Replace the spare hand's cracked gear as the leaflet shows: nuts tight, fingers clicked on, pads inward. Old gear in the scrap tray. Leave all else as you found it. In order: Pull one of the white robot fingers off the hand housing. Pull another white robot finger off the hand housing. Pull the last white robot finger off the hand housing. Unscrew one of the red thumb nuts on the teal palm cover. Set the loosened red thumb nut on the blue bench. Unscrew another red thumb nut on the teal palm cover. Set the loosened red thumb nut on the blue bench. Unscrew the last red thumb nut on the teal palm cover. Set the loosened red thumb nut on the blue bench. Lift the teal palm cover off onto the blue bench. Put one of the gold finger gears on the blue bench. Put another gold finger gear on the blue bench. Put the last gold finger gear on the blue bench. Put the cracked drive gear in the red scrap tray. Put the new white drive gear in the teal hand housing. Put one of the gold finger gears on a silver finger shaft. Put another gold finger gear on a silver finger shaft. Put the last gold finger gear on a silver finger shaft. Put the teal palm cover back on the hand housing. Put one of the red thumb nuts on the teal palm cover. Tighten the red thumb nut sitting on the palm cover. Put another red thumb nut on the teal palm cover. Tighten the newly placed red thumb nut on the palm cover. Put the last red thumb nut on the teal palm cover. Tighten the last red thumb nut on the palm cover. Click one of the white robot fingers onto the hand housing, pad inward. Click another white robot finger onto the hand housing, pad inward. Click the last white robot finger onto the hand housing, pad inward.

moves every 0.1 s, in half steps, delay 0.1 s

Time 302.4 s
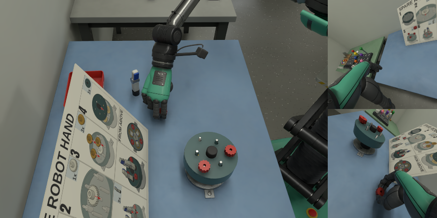C552 R505664383500600502479502402018t515530624i524564625m506563625r490540562l479540555e556593472 L589610271501600500575499567096t515512623i521394624m504394625r488393622l472396602e681601270

R501498498
Rt500513497r500501497l500501498
hold
hold
Rt501514496m500494498r499501499l500501499
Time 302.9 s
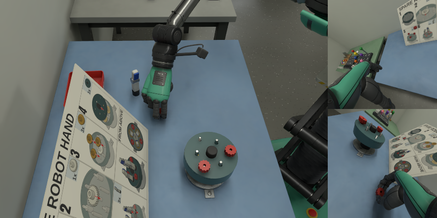C552 R506664383500600502479502402018t515529624i524563626m506562625r491541558l479541552e556593472 L589610271501600500575499567096t515512623i521394624m504394625r488393622l472396602e681601270

hold
R500494500t500513496i499494498m500495498l500501499
R500488500t500511497r500501499
R502466497500494500500m500496498
R505438491500484500500t501510497i499495498r500501499
